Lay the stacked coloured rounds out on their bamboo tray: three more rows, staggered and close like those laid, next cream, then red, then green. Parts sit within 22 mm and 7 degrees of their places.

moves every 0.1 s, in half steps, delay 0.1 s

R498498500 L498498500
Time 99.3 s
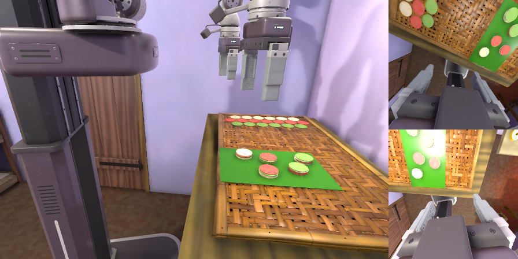C522 R531523354501600500516500401094e500403352 L527526442499600500515500401094e491409443

B500501498
B499502494
B497504488
B496506481
B495509475
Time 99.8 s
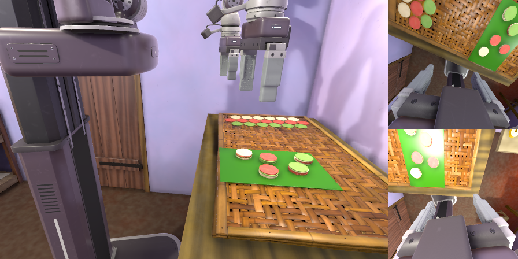C522 R529523352501600500513500401094e498403352 L527526441499600500513500401094e492409443

B494511470
B494513464
B493515458
B491517452
B490518448
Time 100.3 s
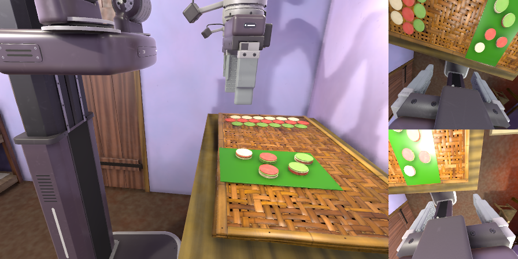C522 R518523346501600500499500400094e488403350 L528526434499600500499500400094e493409441

B490520443
B490522439
B489523434
B488524431
B487526427
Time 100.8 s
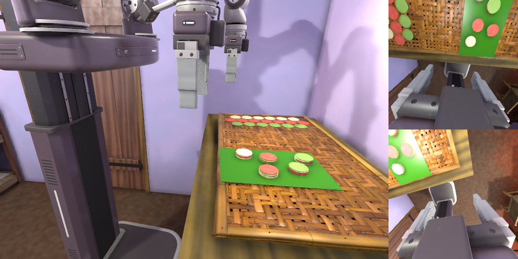C522 R497522339501600500476500403094e470403350 L528526423499600501476500403094e495409438

B487527424
B487528422
B486528421
B486529418
B486530417
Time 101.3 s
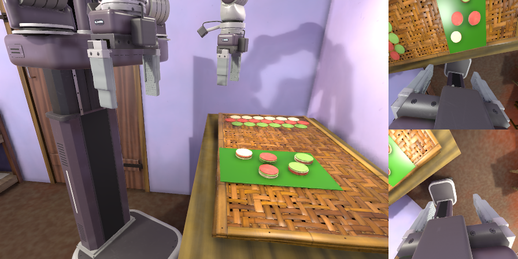C522 R469522338501600500449500414094e447403356 L523526409499600501448500414094e497409433

B486530417
B486530416
B486530416
B486530417
B486529418
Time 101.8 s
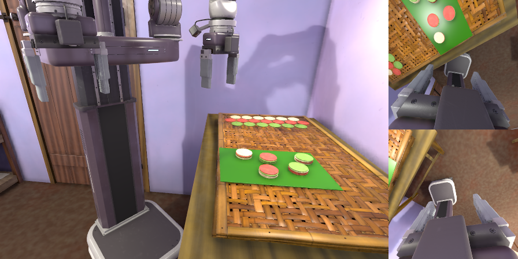C522 R441522346501600500424500435094e425403371 L514526396500600501424500435094e497409427

B486528421
B486528422
B487527424
B488526428
B488525431
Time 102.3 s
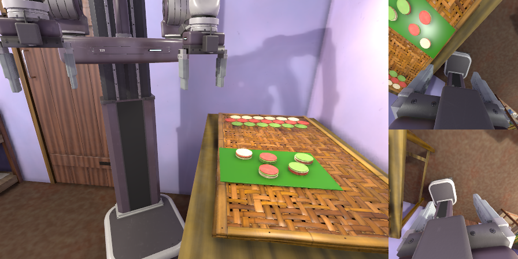C522 R417522362501600499408500461094e410403390 L502526388500600501408500461094e495409422

B489523434
B489522438
B490520443
B491518447
B491517452
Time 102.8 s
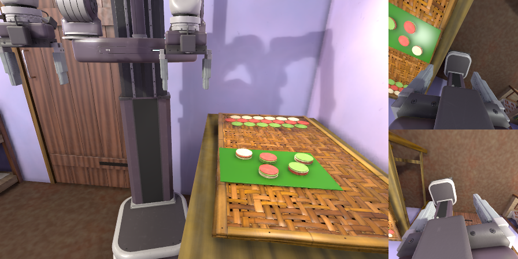C522 R403522379500600499401500484094e402403408 L492526383500600501401500484094e492409419

B492515458
B493513464
B494511469
B495509474
B497506481
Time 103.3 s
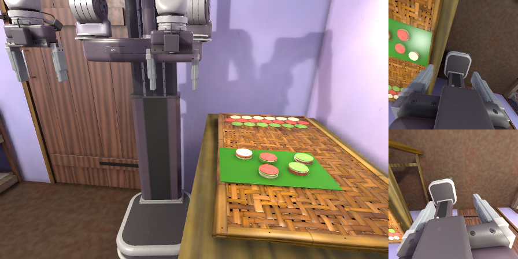C522 R396522390500600499400500498094e399403421 L485526382500600501400500498094e490409417

B498504487
B499502493
hold
hold
hold
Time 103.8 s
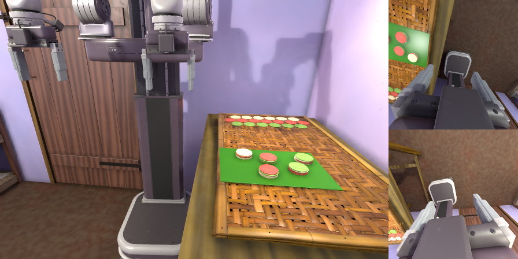C522 R395522393500600499400500502094e399403424 L483526382500600501400500502094e490409416

E507500
E527499
E556498
E589497
E617496
E638495
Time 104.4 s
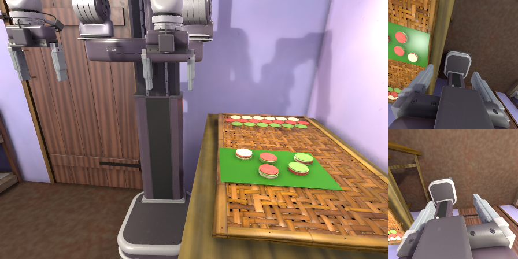C522 R395522393500600499400500502094e399403424 L483526382500600501400500502094e490409417

E648495
E647495
E635495
E612496
E581497
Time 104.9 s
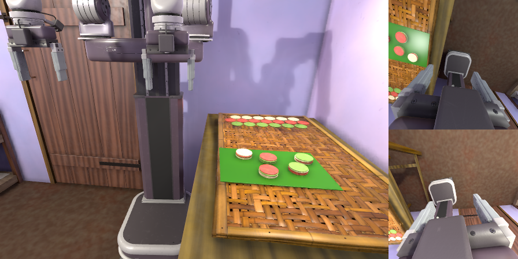C522 R395522393500600499400500502094e399403424 L483526382500600501400500502094e490409417

E547498
hold
hold
hold
hold
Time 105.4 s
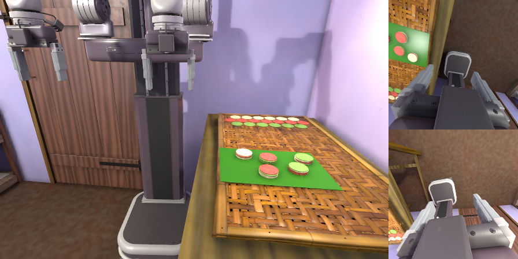C522 R395522393500600499400500502094e399403424 L483526382500600501400500502094e490409416

hold
hold
L507500505500492500466
L515502508500484500500
L526502512500476500500
L536504516500468500500
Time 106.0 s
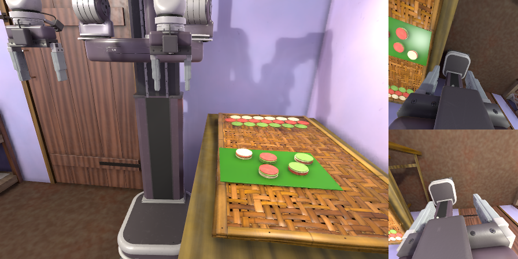C522 R395522393500600499400500502094e399403424 L485527383500600501400500493060e490409417

L544506519500466500500
L552506520500466500500
L555508522499464498500
L556508524499464498500
L556508524500466500500
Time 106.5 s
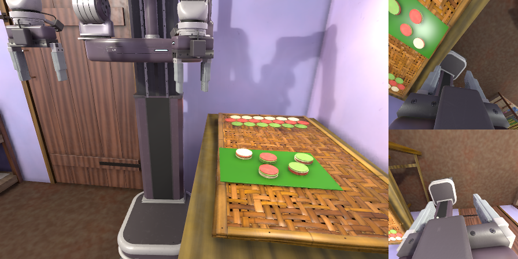C522 R395522393500600499400500502094e399403424 L498529388500600501408500461060e498408417

L556508524500466500500
L556508524499466498500
L556508524499466498500
L556508524499466498500
L556508524499466498500
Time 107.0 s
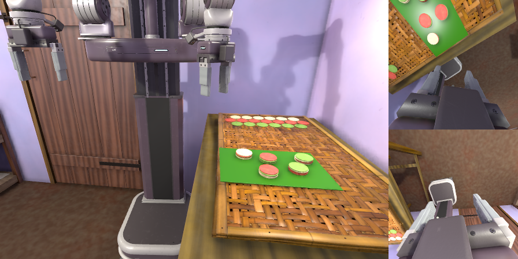C522 R395522393500600499400500502094e399403424 L514531394499600500426500433060e508409418

L556508524501466497500
L555510522502464499500
L554514520500464500500
L552520521499466498500
L540526518499466498500
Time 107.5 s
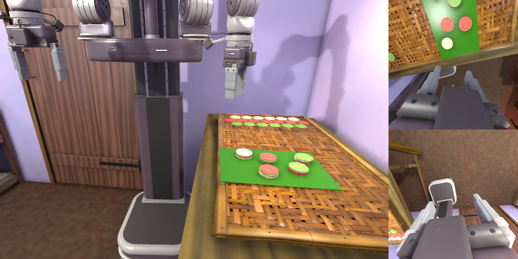C522 R395522393500600499400500502094e399403424 L529535399499600500452500412060e519411420

L527530514499466498500
L514526506499466498500
L506520504500466500500
L502514504500472500500
L501508502499480498500
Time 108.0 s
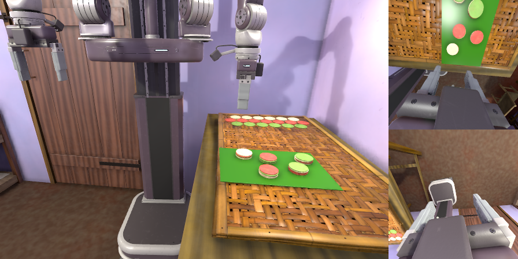C522 R395522393500600499400500502094e399403424 L534542402500600500483500402060e526417417

L499506503499488498500
L499504503500494500500
hold
hold
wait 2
L499496503
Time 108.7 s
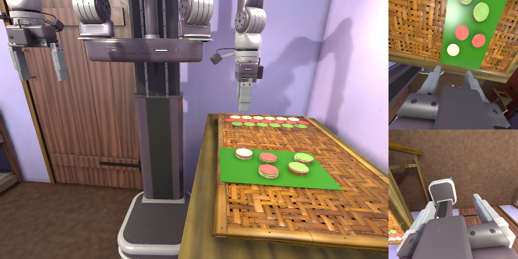C522 R395522393500600499400500502094e399403424 L534544402500600500491500400060e526419416

hold
hold
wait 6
L504518503
L509544505
L515570504
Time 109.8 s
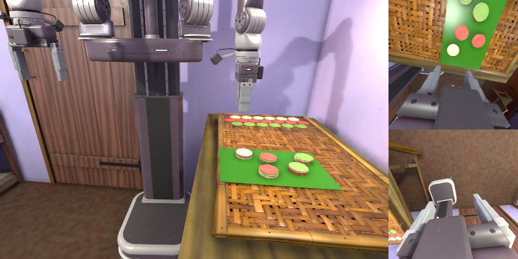C522 R395522393500600499400500502094e399403424 L534545402500600500491500400060e527420416

L520592504
L520602506
L516600506e538598468
L509580505e527578474
L502554504
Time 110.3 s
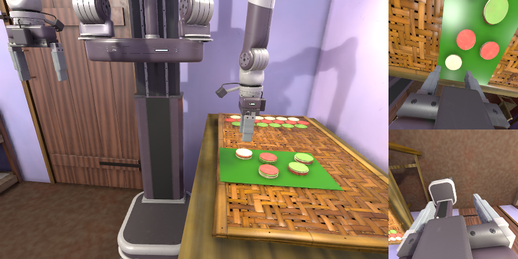C522 R395522393500600499400500502094e399403424 L539570402500600501491501400060e537443407

L499530503
L498514501
L498504501
hold
hold
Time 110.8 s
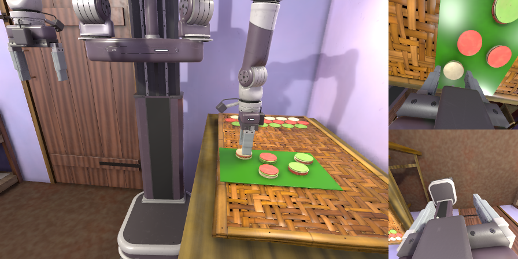C522 R395522393500600499400500502094e399403424 L540579403500600500491500400060e539452405

L499498503
hold
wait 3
L497508499
L496516500
L497512499
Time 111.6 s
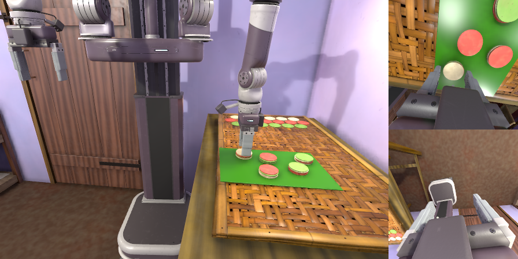C522 R395522393500600499400500502094e399403424 L539580402500600500491500400060e539452404

L498506501
hold
L499498503500500500500
L499498503500500500494
hold
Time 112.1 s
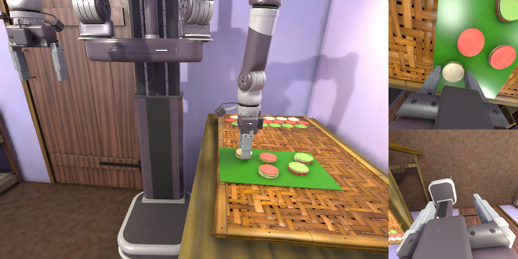C522 R395522393500600499400500502094e399403424 L539582402500600500491500400060e539454404

L500498500
hold
hold
L499498503500500500496
hold
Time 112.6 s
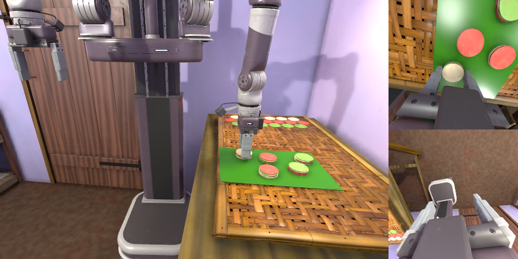C522 R395522393500600499400500502094e399403424 L539582402500600500491500400052e539454404

hold
hold
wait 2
L499494503
L500478509
L499464521
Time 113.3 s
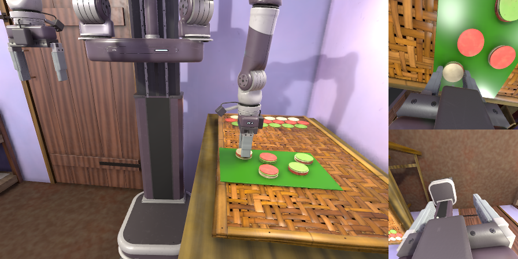C522 R395522393500600499400500502094e399403424 L539581403500600500491500400050e539454404

L498466556
L500476591
L500488606
L501496613
L502502615
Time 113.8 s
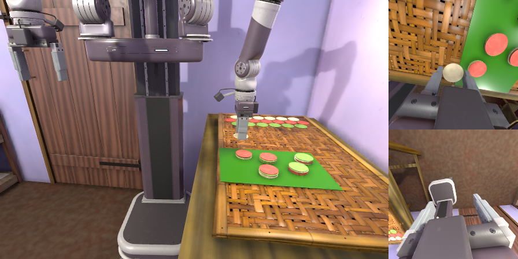C522 R395522393500600499400500502094e399403424 L539574423499600500491500400050e546448414

L502502615
L500502615
L498502616
L498504616
L499506609
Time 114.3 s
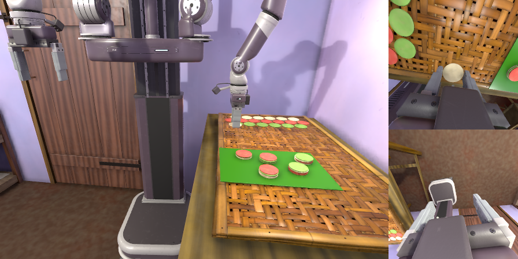C522 R395522393500600499400500502094e399403424 L540575453499600499491499400050e563452444

L497512586
L498516556504500498500
L500516527
L500512509
L499506503
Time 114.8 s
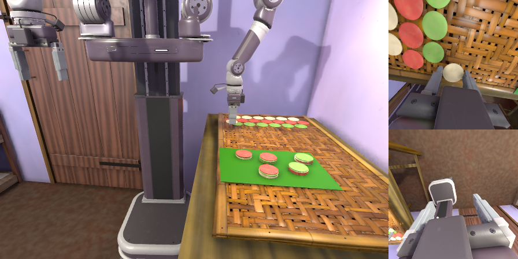C522 R395522393500600499400500502094e399403424 L540579470500600499491499400050e566457474

hold
hold
hold
hold
hold
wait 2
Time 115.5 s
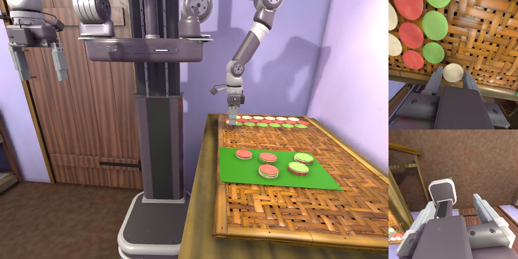C522 R395522393500600499400500502094e399403424 L540579470500600500491500400050e566458474

hold
L499510503
L500522504
L500520504
L499514503
L498508501
